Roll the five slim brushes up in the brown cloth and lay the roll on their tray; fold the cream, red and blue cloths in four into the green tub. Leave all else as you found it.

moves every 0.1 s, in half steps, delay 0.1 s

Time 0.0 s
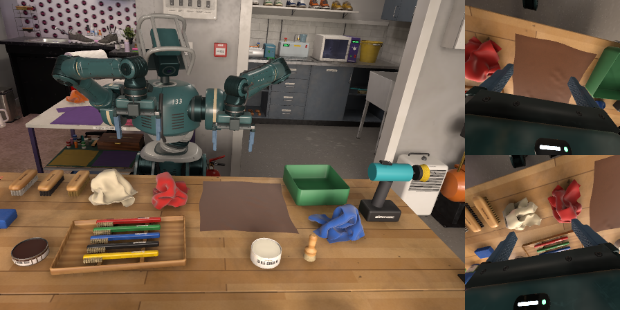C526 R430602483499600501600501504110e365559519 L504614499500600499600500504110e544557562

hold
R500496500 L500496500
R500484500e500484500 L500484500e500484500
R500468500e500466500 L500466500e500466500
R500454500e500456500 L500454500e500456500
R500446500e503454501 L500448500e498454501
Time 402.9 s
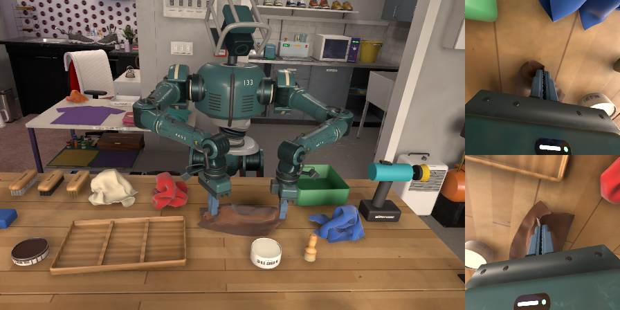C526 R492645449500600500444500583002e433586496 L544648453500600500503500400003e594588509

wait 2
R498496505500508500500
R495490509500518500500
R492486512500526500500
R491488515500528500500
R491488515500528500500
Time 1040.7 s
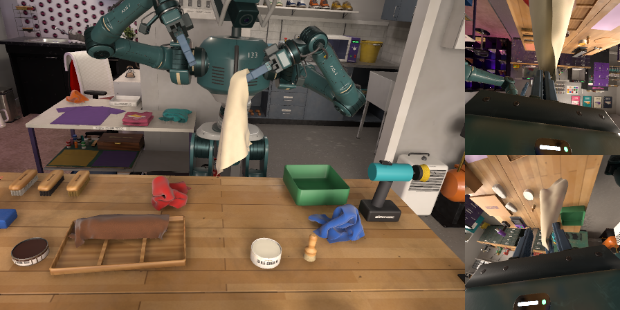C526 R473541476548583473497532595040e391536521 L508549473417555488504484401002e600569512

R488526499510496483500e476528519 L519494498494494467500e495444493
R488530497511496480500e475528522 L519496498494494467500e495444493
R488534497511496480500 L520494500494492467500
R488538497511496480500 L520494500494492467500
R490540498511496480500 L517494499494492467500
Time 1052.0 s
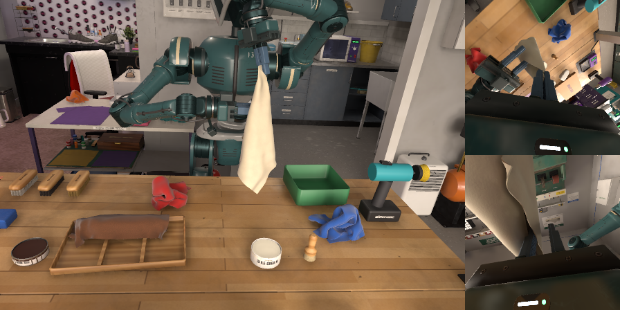C526 R524571479600500508492500600024e410592516 L523544474525594477569466435002e575505520

hold
R499498498
hold
hold
hold
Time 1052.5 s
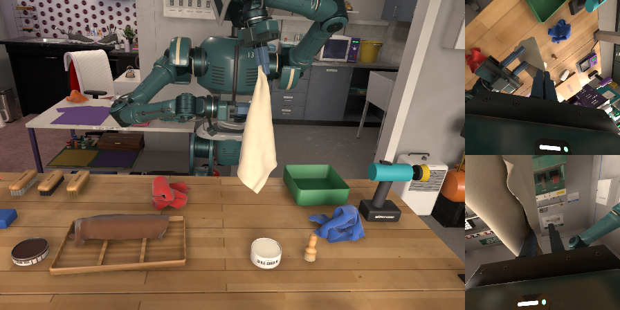C526 R523570478600500508492500600024e410591515 L523544474525594477569466435002e575505520

hold
hold
hold
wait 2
R498508501
R498518501500498500500
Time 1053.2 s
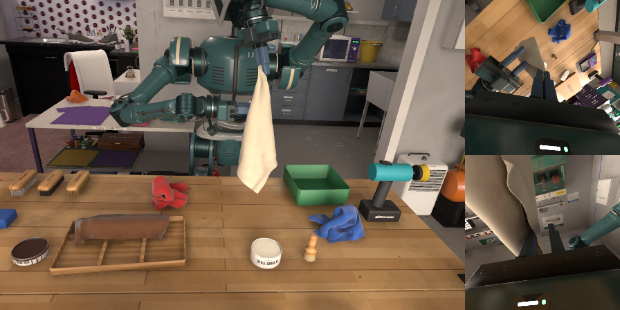C526 R523571478600500508492500600024e410591515 L523544474525594477569466435002e575505520

R496524500
R496528500500500500497e497510508
R496532500500500500500e497510508
R496534500
R495534498500498500500
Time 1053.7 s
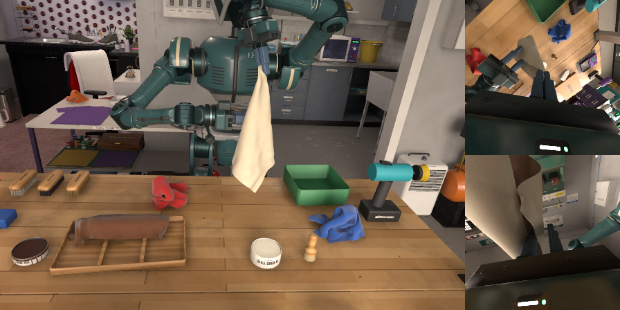C526 R522578479600500509491500600021e409595518 L523544474525594477569466436002e575505520

R495532498
R496532500
R497528499500500500497
R497524499
R498518501
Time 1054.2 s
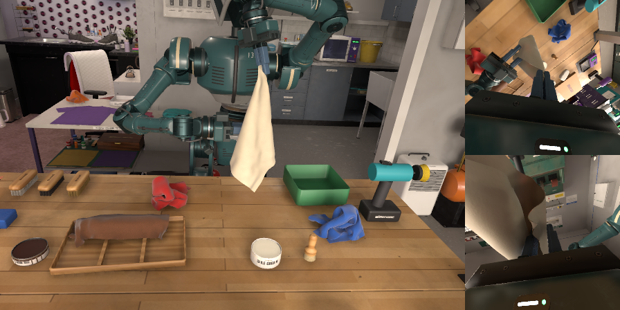C526 R521586478600500510490500600018e410599521 L523544474525594477569466435002e575505520

R498510501
hold
hold
hold
hold
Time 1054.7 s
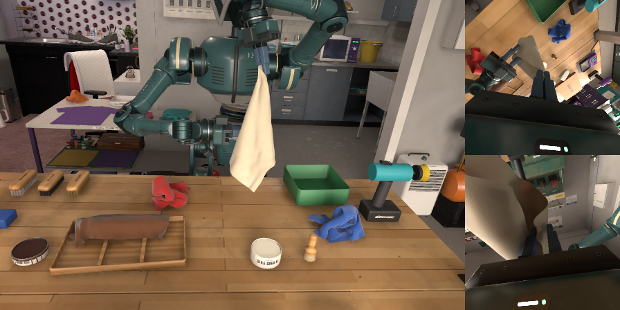C526 R521588478600500510490500600018e410601522 L523544474525594477569466435002e575505520

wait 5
R496508500500500500497
R491514500
R488516499
R489514500
R494510501
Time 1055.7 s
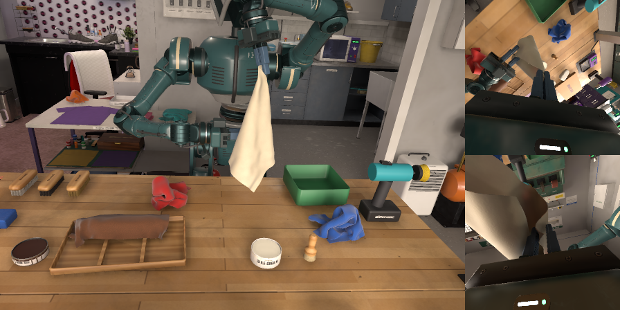C526 R519591478600500510490500600015e410602523 L523544474525594477569466435002e575505520

hold
R500500500
hold
hold
R500500500500500500492
